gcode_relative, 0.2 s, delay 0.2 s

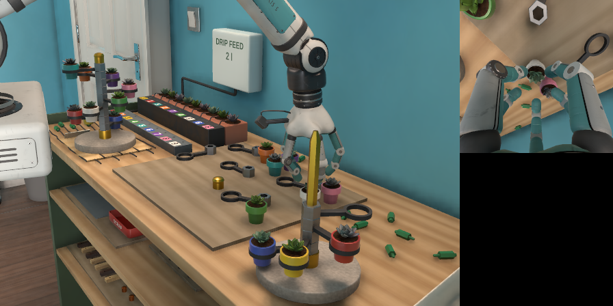R 692 89 97, 11 1 -99, 97 20 11, 54, tips 0 -35 146, 33 -11 147, 21 28 147, -21 28 146, -34 -11 147. Camera 160 -844 504, 33 89 -33, 94 -35 0

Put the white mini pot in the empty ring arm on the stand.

G4 P0
